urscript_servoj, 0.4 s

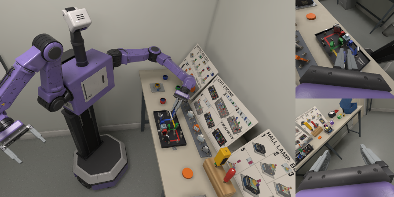R joints 170 -15 -96 144 99 -98 89, 245 -473 326, 87 2 -50, -4 -99 -11, 94. L joints 84 60 85 77 118 86 -115, 555 247 116, -4 -79 -61, -100 5 0, 11. Torso joints 769. Base. Camera 817 -581 1000, -36 63 -69, 85 53 5
servoj([2.9642, -0.2672, -1.6670, 2.5078, 1.7350, -1.7184, 1.5551]) # right
rq_move(0) # right
servoj([1.4735, 1.0403, 1.4797, 1.3421, 2.0602, 1.4958, -2.0013]) # left
rq_move(226) # left
set_torso([0.769])
set_base([0.000, 0.000, 0.0000])

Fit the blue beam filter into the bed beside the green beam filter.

servoj([1.4491, 1.0242, 1.4699, 1.3174, 2.0634, 1.4996, -2.0424]) # left
rq_move(255) # left
set_base([0.000, 0.000, -0.0001])
